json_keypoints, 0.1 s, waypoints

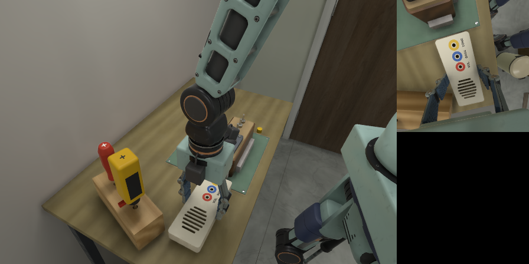R 392 41 44, -1 0 -100, -96 26 1, 75. Camera 345 359 525, 15 -76 -64, -98 -21 2
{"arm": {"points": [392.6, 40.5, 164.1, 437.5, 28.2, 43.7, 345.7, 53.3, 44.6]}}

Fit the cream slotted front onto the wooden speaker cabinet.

{"arm": {"points": [392.1, 37.9, 187.4, 430.6, 26.4, 67.1, 351.5, 49.2, 67.7]}}
